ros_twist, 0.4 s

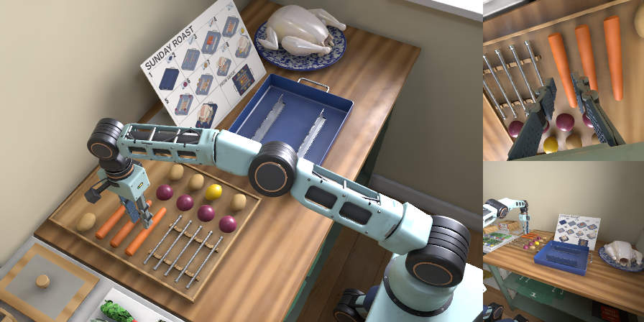R 683 141 88, -10 0 -99, 99 -2 -10, 29. Base. Camera 130 609 1148, 31 -55 -78, -87 -49 0

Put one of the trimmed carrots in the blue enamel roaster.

twist: {linear: {x: -0.004, y: -0.002, z: -0.100}, angular: {x: 0.00, y: 0.00, z: 0.00}}
gripper: {position: 0.029}
cmd_vel: {linear: {x: 0.000, y: 0.000}, angular: {z: 0.000}}
